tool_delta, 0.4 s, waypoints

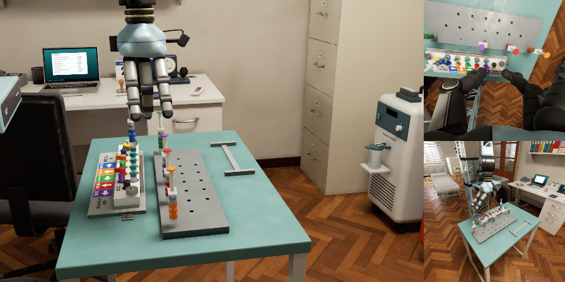R -146 244 907, 1 100 -4, 24 -5 -97, 31, tips 0 -28 176, 30 125 157, 0 26 178, -30 123 159. Camera 466, 0 34 94, 100 1 0

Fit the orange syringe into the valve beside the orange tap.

R509567503500504435500t500500500i500500500m500500500r500502498
